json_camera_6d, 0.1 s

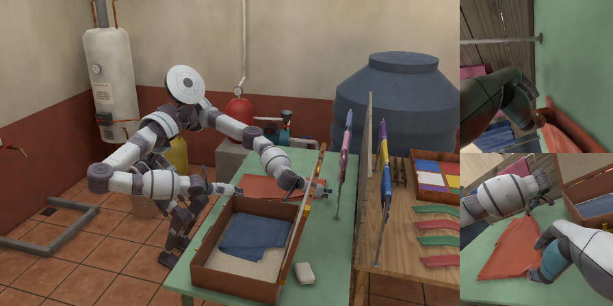R 22 203 2006, 38 19 91, 89 19 -41, 51, tips 21 22 153, 30 94 155, 6 94 155. L 464 203 1982, 39 13 91, -90 -18 41, 51, tips 21 -23 153, 30 -94 155, 6 -94 154. Base. Camera 1114, -2 -90 -44
{"right": {"position": [0.022, 0.203, 2.006], "rotation": [0.250, -0.963, 0.101, 0.891, 0.188, -0.413], "gripper": 0.051, "thumb": [0.021, 0.022, 0.153], "index": [0.030, 0.094, 0.155], "middle": [0.006, 0.094, 0.155]}, "left": {"position": [0.464, 0.203, 1.982], "rotation": [-0.218, 0.975, -0.051, -0.896, -0.179, 0.407], "gripper": 0.051, "thumb": [0.021, -0.023, 0.153], "index": [0.030, -0.094, 0.155], "middle": [0.006, -0.094, 0.154]}, "base": [0.000, 0.000, 0.000]}

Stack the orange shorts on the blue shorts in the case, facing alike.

{"right": {"position": [0.017, 0.184, 1.985], "rotation": [0.285, -0.938, 0.197, 0.895, 0.187, -0.406], "gripper": 0.071, "thumb": [0.021, 0.010, 0.153], "index": [0.030, 0.105, 0.155], "middle": [0.005, 0.105, 0.155]}, "left": {"position": [0.455, 0.185, 1.960], "rotation": [-0.246, 0.960, -0.132, -0.895, -0.173, 0.410], "gripper": 0.070, "thumb": [0.021, -0.011, 0.153], "index": [0.030, -0.105, 0.155], "middle": [0.006, -0.105, 0.154]}, "base": [0.000, 0.000, 0.000]}
